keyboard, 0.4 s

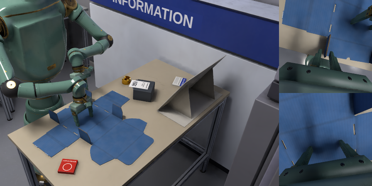R -260 945 1065, 9 99 -7, -60 0 -80, 88. L -291 903 1268, 20 95 -25, -61 -8 -79, 25. Base. Camera 961, 2 58 81, 100 -3 0

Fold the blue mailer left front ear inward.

L> d1 x8
